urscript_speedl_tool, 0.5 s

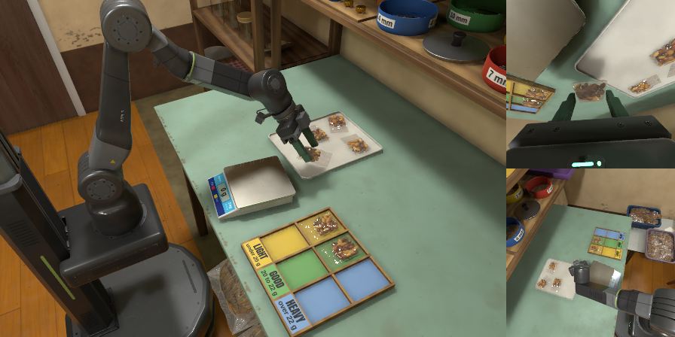R 126 688 804, 51 83 -20, 37 0 93, 57. Base. Camera 781, -3 68 73, 100 5 0

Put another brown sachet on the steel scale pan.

speedl(in_tool([0.052, -0.088, -0.036, -0.38, 0.01, -0.59]), a=5)
rq_move(129)
set_base([0.000, 0.000, 0.000])
